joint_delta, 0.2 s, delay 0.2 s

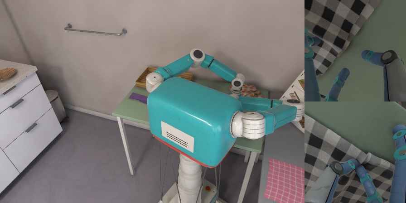R joints 73 35 -85 125 69 -84 16, 292 -91 21, 2 -1 -100, 0 100 -1, 0, tips 0 -4 124, 76 0 122, 0 9 123, -77 0 121. L joints 104 12 -103 74 111 -62 -8, 436 -47 62, -2 -1 -100, -12 99 -1, 32, tips 0 22 123, 92 0 112, 0 -23 123, -96 0 108. Torso joints 422. Base. Camera -735 -468 1095, 55 55 -62, 65 -75 -9

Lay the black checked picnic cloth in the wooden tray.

R495503503508489498532501t500534469i500500500m500458454r500500500 L499494499505495505511499t500501500i504500496m500500500r501500501 B500500500
